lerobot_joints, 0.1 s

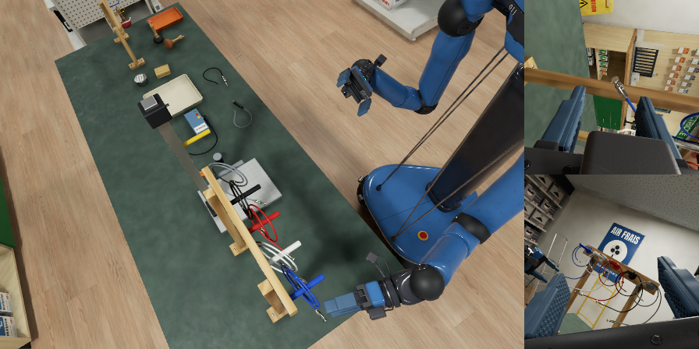R joints 19 -8 141 96 -59 81, 440 -136 375, 58 70 42, 35 -67 65, 94. L joints 19 22 104 31 -56 58, 719 338 242, 97 -12 -23, 22 -13 97, 56. Torso joints 574. Camera 813 390 1091, -6 -48 -87, -93 34 -12
{"right_j1.pos": 18.7, "right_j2.pos": -8.2, "right_j3.pos": 141.0, "right_j4.pos": 95.8, "right_j5.pos": -58.8, "right_j6.pos": 81.1, "right_grip.pos": 100, "left_j1.pos": 19.3, "left_j2.pos": 22.1, "left_j3.pos": 104.3, "left_j4.pos": 31.3, "left_j5.pos": -55.6, "left_j6.pos": 58.4, "left_grip.pos": 60, "t1.pos": 574.1}

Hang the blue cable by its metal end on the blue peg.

{"right_j1.pos": 18.7, "right_j2.pos": -8.2, "right_j3.pos": 141.0, "right_j4.pos": 95.8, "right_j5.pos": -58.8, "right_j6.pos": 81.1, "right_grip.pos": 100, "left_j1.pos": 20.2, "left_j2.pos": 15.8, "left_j3.pos": 114.1, "left_j4.pos": 31.1, "left_j5.pos": -59.0, "left_j6.pos": 59.8, "left_grip.pos": 60, "t1.pos": 574.1}
